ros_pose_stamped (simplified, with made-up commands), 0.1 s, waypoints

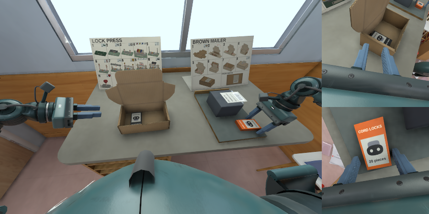R 340 -467 29, 1 24 -97, 100 -8 -1, 70. L 422 207 118, 33 -83 -45, -93 -38 1, 29. Base. Head -7 46. Camera 109 -10 435, 69 -8 -72, -12 -99 0
right_pose: {position: {x: 0.3395, y: -0.4675, z: 0.0287}, orientation: {x: -0.729, y: -0.674, z: -0.085, w: 0.083}}
right_gripper: {position: 0.0700}
left_pose: {position: {x: 0.4218, y: 0.2070, z: 0.1178}, orientation: {x: 0.707, y: -0.474, z: 0.433, w: 0.295}}
left_gripper: {position: 0.0289}
base: {forward: 0.0000, left: 0.0000, turn_left: 0.000}
head: {pan: -0.121, tilt: 0.801}

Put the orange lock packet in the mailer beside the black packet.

right_pose: {position: {x: 0.3403, y: -0.4671, z: 0.0291}, orientation: {x: -0.729, y: -0.674, z: -0.085, w: 0.083}}
right_gripper: {position: 0.0690}
left_pose: {position: {x: 0.4219, y: 0.2070, z: 0.1174}, orientation: {x: 0.708, y: -0.474, z: 0.432, w: 0.295}}
left_gripper: {position: 0.0280}
base: {forward: -0.0004, left: 0.0003, turn_left: 0.000}
head: {pan: -0.117, tilt: 0.798}
